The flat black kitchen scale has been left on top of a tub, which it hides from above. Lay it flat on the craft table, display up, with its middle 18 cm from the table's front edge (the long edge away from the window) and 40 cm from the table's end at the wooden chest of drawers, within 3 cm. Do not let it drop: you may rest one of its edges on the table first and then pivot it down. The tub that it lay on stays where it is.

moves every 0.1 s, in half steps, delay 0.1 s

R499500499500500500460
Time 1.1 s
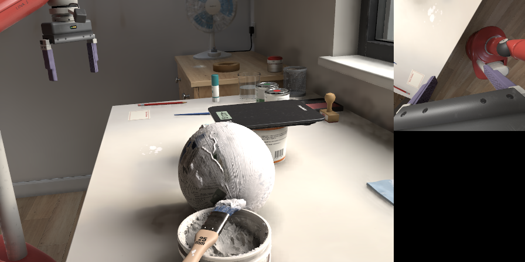C519 R426539491500600500439500421110e374525438

R516504490506502492460
R540510477513504479460
R564518462520506469465
R578524453523506466500
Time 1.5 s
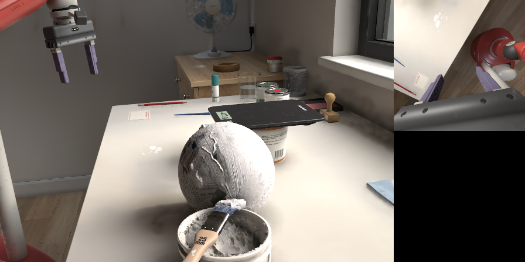C519 R432541489509599505438510422069e372525434

R585526449523506466500
R586526450523508466500e479510431
R585524452523510466500e480512435
R582524452523510466500e479514439
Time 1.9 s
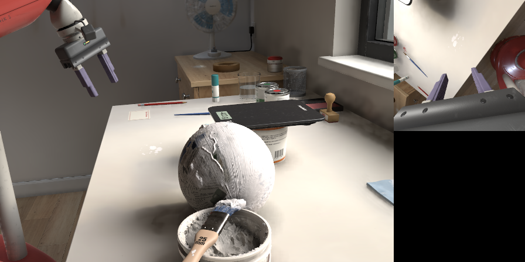C519 R447546480530594518439533428056e367527420

R578522453523510466500e476514448
R576522455523510466500e477514455
R573520457524512467500e479514462
R572520459523514469500e482512468
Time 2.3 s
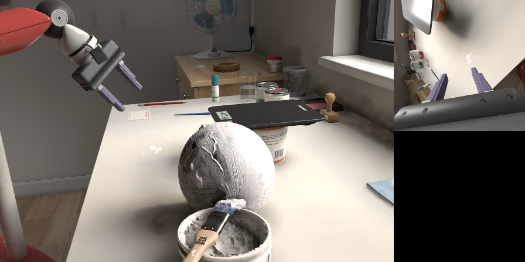C519 R466551470554578530446560441056e363529409

R569518459523514469500
R566516462523516469500
R562514463523518469500
R559514466523518469500
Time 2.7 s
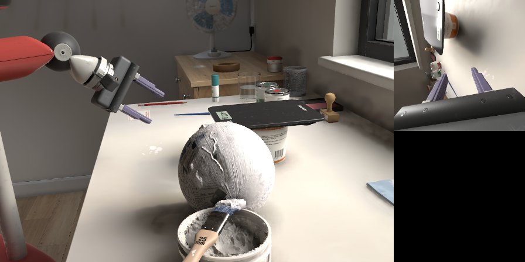C519 R478555462570562534454577455056e360531404

R556512466523518469500
R555512467520518469500
R551510472520520469500
R547508473520520469500
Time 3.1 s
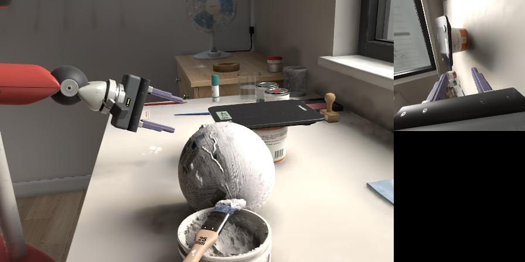C519 R492558455587537531470592475056e358530407

R541506479521520470500
R537504480520520472500
R531502486518522470500
R525500489517522469500
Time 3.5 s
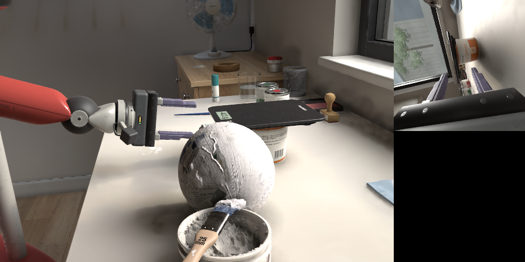C519 R500560451596517523485598490056e361527420

R516500490513516476500
R506498494506508489500
hold
R497496500
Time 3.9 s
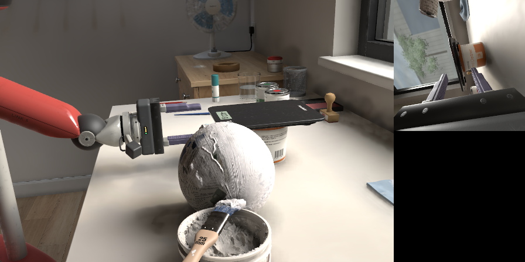C519 R504560449599500513500600500056e366525429

hold
hold
hold
R497496500
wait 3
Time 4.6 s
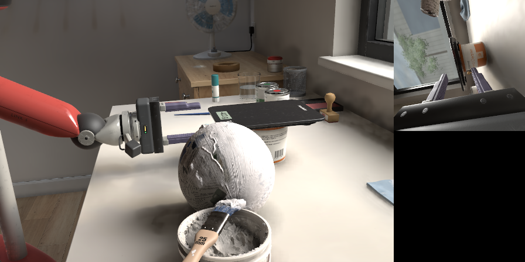C519 R503560450599500513500600500056e366525429

R527498504
R555498507
R566500510
R555498507
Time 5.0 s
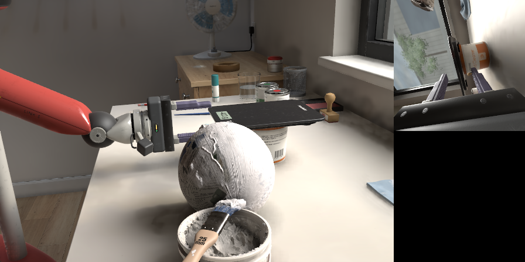C519 R511560451599500513500600500056e371525432

R538496504
R528498503
R514498500
hold
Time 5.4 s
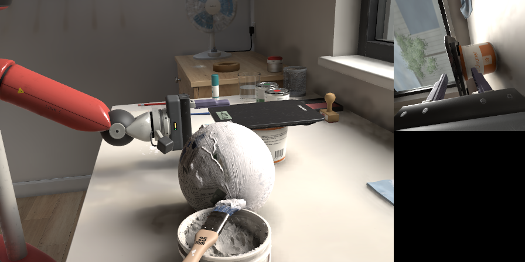C519 R519560452599500513500600500056e380526438

hold
R497498500501500499460
R497498500500500500460
R497498500500500500460
R497496500500500500460
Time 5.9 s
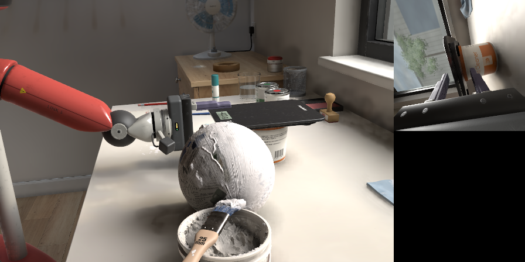C519 R520560452599500513500600500050e381526439

R499498501500500500472
hold
hold
hold
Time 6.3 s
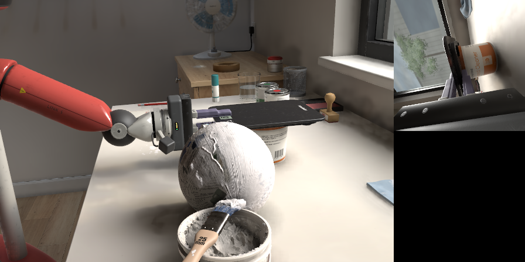C519 R520560452599500513500600500014e381526439

R493478501
R486460509500498500500
R470448521501492496500
R456454535501488493500
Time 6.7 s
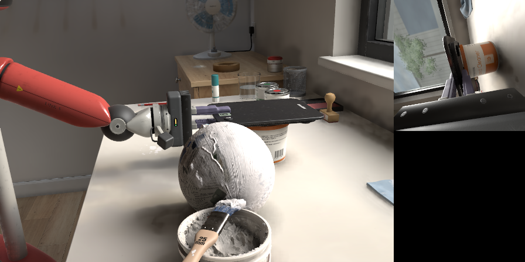C519 R519557452599503513497600500014e378526437

R444466545500486494500
R432476554500484497500
R424492562500482500500
R418508568500482506500
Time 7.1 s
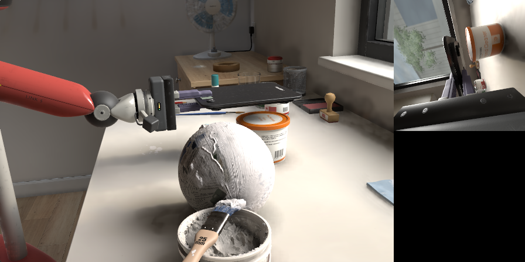C519 R508550461597501523499600500014e368525431

R415520571496480513500
R413526571492480520500
R412530568489480525500
R417532564487480527500
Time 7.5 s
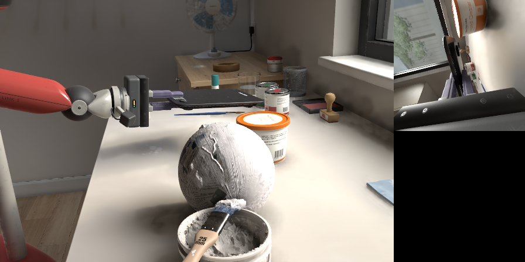C519 R491554476592513536488599495014e357527424

R425530558489482525500
R434528552490484521500
R445524541492488517500
R458518531493490510500
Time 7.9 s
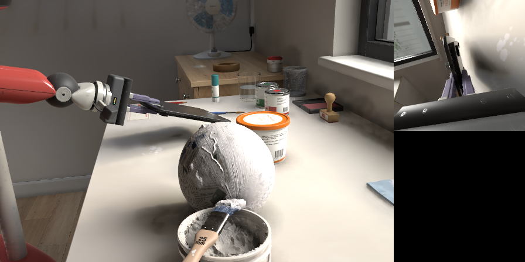C519 R475561488582535545469594483014e350528421

R477516517
R492514506501498499500
R499508499
hold
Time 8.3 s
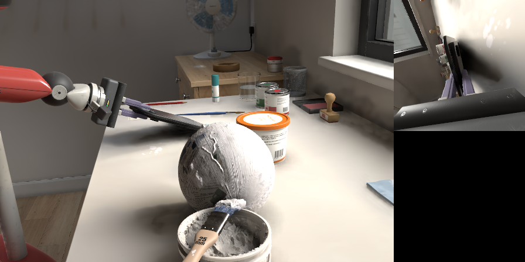C519 R469566493578541547465591478014e349528421

hold
R501500499500500500540
R501500499500500500540
R499500499500500500532
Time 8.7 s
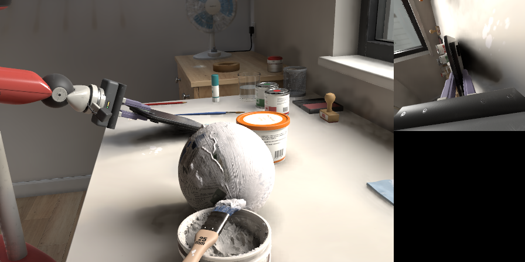C519 R469566493578541548465591479024e349528421

hold
hold
hold
R499502499499500501500
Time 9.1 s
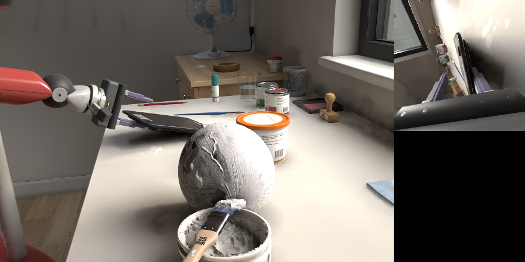C519 R469566493578541548465591479056e349528421

R497516497493500513500
R496530496486500523500
R494538494483500528500
R492538494483500528500
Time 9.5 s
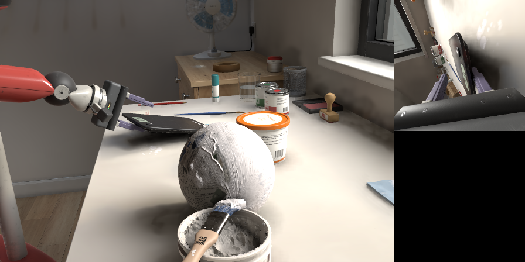C519 R469569493574549546458587475056e351528422

R487530490485500524500
R482520487489500517500
R476508485494500508500
R475502486
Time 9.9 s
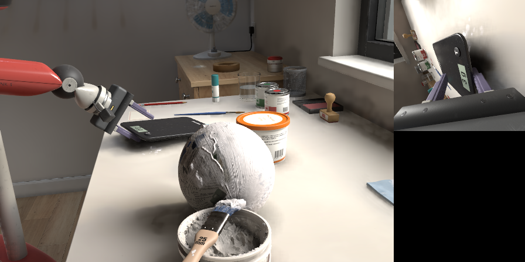C519 R466576491564565539444576466056e353527425

R472498483499500501500e480508480
R475498483
R483498489
hold
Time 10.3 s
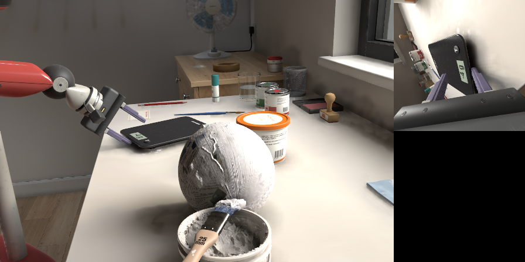C519 R461577488563567539443574465056e349529421

R499500499
hold
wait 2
R500500497
hold
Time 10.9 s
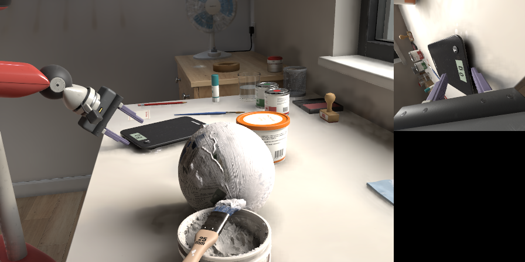C519 R460577488563567539443574465056e348529421

hold
hold
R486492489
R472484480
R462462476
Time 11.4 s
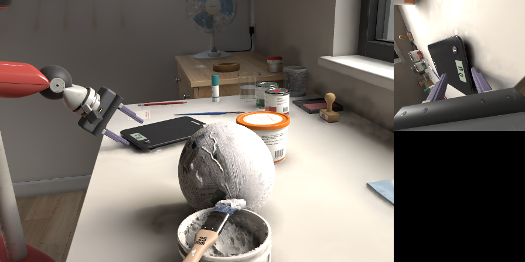C519 R460576487563567539443574465056e347529420

R465442479500500500540
R470420482500500500540
R476408485500500500540e487506487
R483406489500500500535e499502493
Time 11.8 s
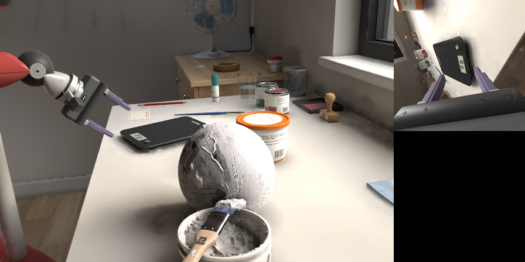C519 R453565482563567539443574465075e340532416

R491418492e506498500
R497450497
hold
hold
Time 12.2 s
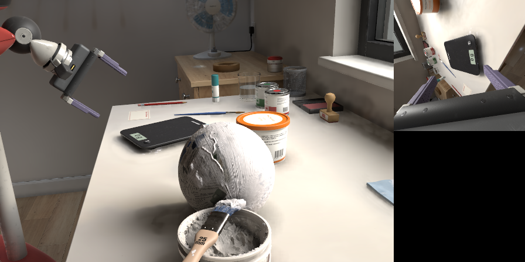C519 R450549481563567539443574465110e340532416

hold
hold
hold
hold
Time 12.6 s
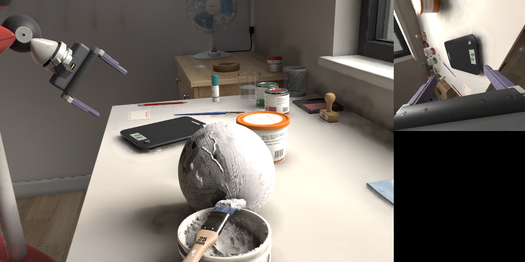C519 R450549481563567539443574465110e340532416

hold
hold
hold
hold
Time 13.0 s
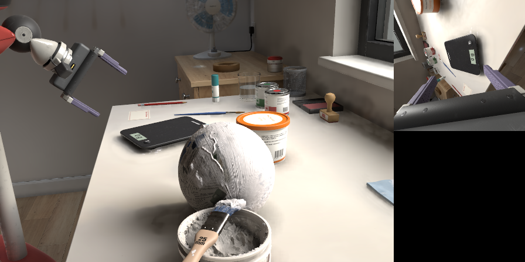C519 R450549481563567539443574465110e340532416

done
